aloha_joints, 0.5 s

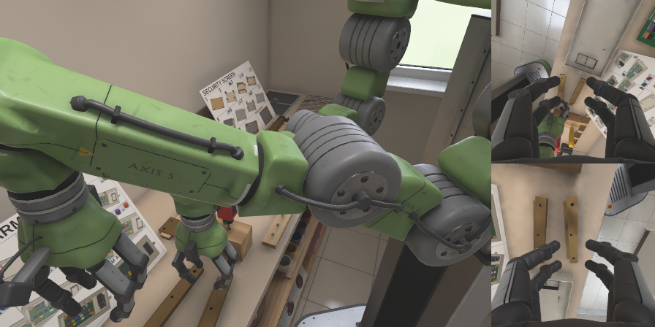R joints -31 5 73 27 51 -136 -72, 503 52 142, -1 -1 -100, -90 44 1, 38, tips 18 -27 146, 18 27 146, -18 27 146, -18 -27 146. L joints 0 41 70 7 108 161 -90, 627 202 334, 0 0 -100, 95 -30 0, 39, tips 18 27 147, 18 -27 147, -18 -27 147, -18 27 147. Torso joints 785. Base. Camera 483 453 676, -13 -82 -56, -98 18 -3
[0.006, 0.721, 1.215, 0.116, 1.886, 2.815, -1.565, 0.31, 0.018, 0.027, 0.147, 0.018, -0.027, 0.147, -0.018, -0.027, 0.147, -0.018, 0.027, 0.147, -0.536, 0.093, 1.279, 0.479, 0.884, -2.367, -1.260, 0.30, 0.018, -0.027, 0.146, 0.018, 0.027, 0.146, -0.018, 0.027, 0.146, -0.018, -0.027, 0.146, 0.785, 0.000, 0.000, 0.000]

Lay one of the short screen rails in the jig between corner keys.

[0.006, 0.719, 1.217, 0.116, 1.886, 2.815, -1.566, 0.31, 0.018, 0.027, 0.147, 0.018, -0.028, 0.147, -0.018, -0.028, 0.147, -0.018, 0.028, 0.147, -0.536, 0.080, 1.059, 0.571, 0.726, -2.121, -1.416, 0.30, 0.018, -0.027, 0.146, 0.018, 0.027, 0.146, -0.018, 0.027, 0.146, -0.018, -0.027, 0.146, 0.785, 0.000, 0.000, 0.000]
